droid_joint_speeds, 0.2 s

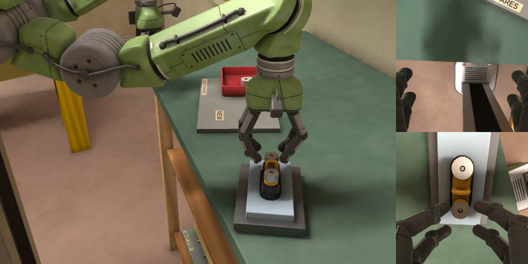R joints 23 -14 72 55 119 149 -62, 466 -358 84, 0 0 -100, -93 37 0, 30, tips 18 -23 147, 18 23 146, -18 22 146, -18 -23 146. L joints -9 -53 86 83 113 156 -148, 357 155 96, 0 0 -100, 0 -100 0, 126, tips 18 74 147, 18 -74 147, -18 -74 147, -18 74 147. Torso joints 843. Base. Camera 168 -927 491, 24 83 -50, 95 -30 -3

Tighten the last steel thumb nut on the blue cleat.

[0.01, -0.04, 0.09, -0.07, 0.09, -0.06, -0.38, 0.76, 0.000, 0.000, 0.000, 0.000, 0.000, 0.000, 0.000, 0.000, 0.000, 0.000, 0.000, 0.000, 0.00, 0.01, 0.00, -0.01, 0.00, 0.00, 0.00, 0.00, 0.000, 0.000, 0.000, 0.000, 0.000, 0.000, 0.000, 0.000, 0.000, 0.000, 0.000, 0.000, 0.000, 0.000, 0.000, 0.00]
